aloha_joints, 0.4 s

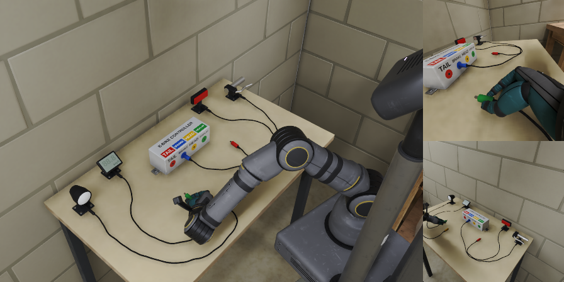R joints -47 48 22 93 106 -84 26, 417 312 36, 77 10 -63, 12 -99 0, 4, tips 13 26 104, 14 48 106, 5 37 55. Torso joints 525. Base. Camera -270 753 1067, 58 -43 -69, -59 -81 1
[-0.827, 0.831, 0.377, 1.629, 1.844, -1.473, 0.456, 0.05, 0.013, 0.026, 0.104, 0.014, 0.048, 0.106, 0.005, 0.037, 0.055, 0.525, 0.000, 0.000, 0.000]

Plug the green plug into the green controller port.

[-0.638, 0.607, 0.320, 1.924, 1.730, -1.265, 0.443, 0.00, 0.014, 0.035, 0.102, 0.015, 0.039, 0.103, 0.005, 0.037, 0.054, 0.525, 0.000, 0.000, 0.000]
